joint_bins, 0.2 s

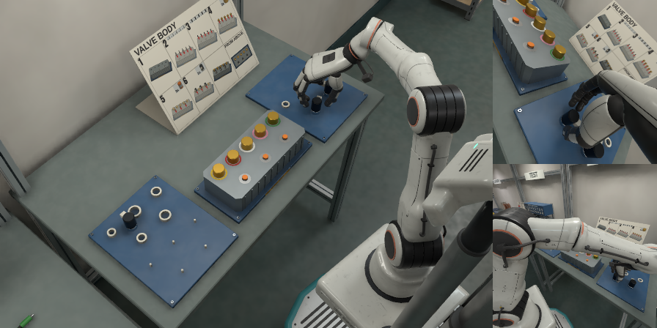R joints 34 18 96 20 75 -115, 589 -196 51, 0 0 -100, 74 67 0, 46, tips 21 33 177, 33 101 178, 9 100 178, -14 57 94, -31 55 85. Torso joints 387. Base. Camera -111 679 1224, 45 -38 -81, -64 -77 0

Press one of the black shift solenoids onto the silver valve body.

128 128 129 129 127 127 87 128 128 128 128 128 128 128 128 128 128 128 128 128 128 128 128 128 128 128
